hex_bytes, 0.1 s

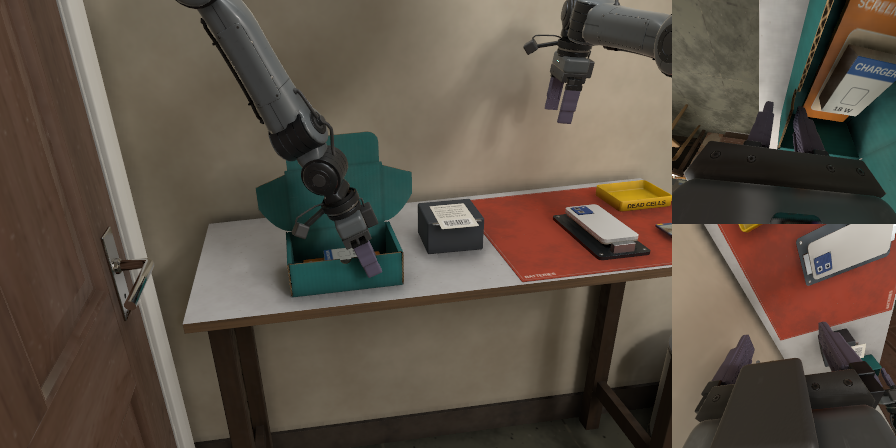R 478 325 1203, -11 99 6, -8 5 -100, 94. L 31 509 889, 35 94 4, -10 0 99, 30. Base. Camera 565, -3 43 90, 100 7 0

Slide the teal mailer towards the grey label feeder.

800800800800800800000800800800800800800FEE800800800
